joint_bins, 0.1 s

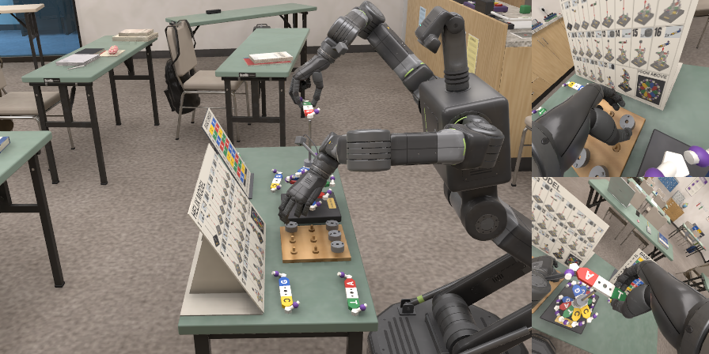R joints 149 32 -104 109 98 -77 75, 467 -69 336, 0 3 -100, 100 4 0, 21, tips 15 29 124, 24 65 125, 7 65 125, -10 43 56, -22 42 51. L joints 112 28 -113 116 55 -90 150, 521 118 70, 24 -19 -95, -61 -79 0, 45, tips 15 -17 124, 24 -76 126, 7 -76 125, -10 -40 66, -21 -39 60. Torso joints 174. Base. Camera 553 1537 821, 2 -91 -41, -100 -1 -3

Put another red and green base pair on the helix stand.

127 128 127 130 126 129 131 15 128 128 128 128 128 128 128 128 128 128 128 128 128 128 128 129 128 128 129 128 128 128 119 128 128 128 128 128 128 128 128 128 128 128 128 128 128 128 127 128 128 128
